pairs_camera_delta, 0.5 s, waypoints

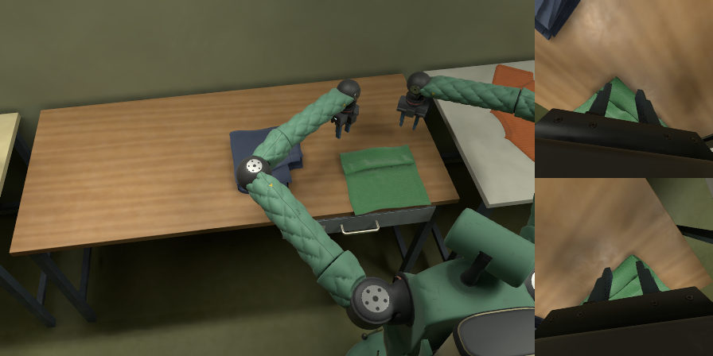R 571 -217 1930, 3 65 76, 90 31 -30, 42. L 303 -184 1911, 2 66 75, 75 -51 43, 42. Base. Camera 1656, -2 -60 -80

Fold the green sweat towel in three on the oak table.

R: position x=+8 y=+29 z=+2 rotation rx=-1.9 ry=+24.3 rz=+25.7 | L: position x=+3 y=+29 z=+1 rotation rx=-4.0 ry=-23.2 rz=-26.0 | base forward=+0 left=+0 turn_left=+0.0
